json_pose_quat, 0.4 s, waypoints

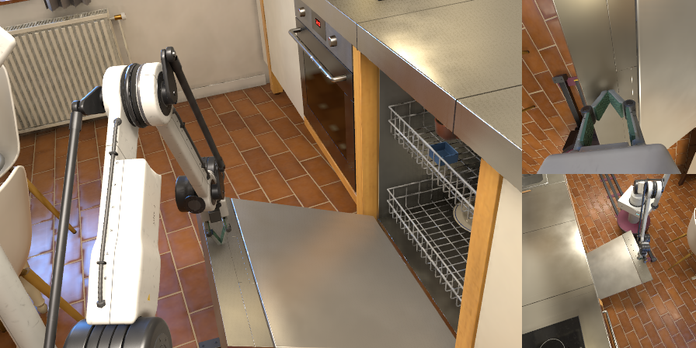R 564 383 438, 0 0 -100, 80 -61 0, 0. Base. Camera -145 -529 1418, 59 59 -56, 64 -76 -12
{"arm": {"position": [0.564, 0.383, 0.438], "rotation": [0.002, 0.896, 0.444, 0.002], "gripper": 0.000}, "base": [0.000, 0.000, 0.000]}

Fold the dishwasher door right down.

{"arm": {"position": [0.530, 0.410, 0.323], "rotation": [0.001, 0.896, 0.444, 0.000]}}
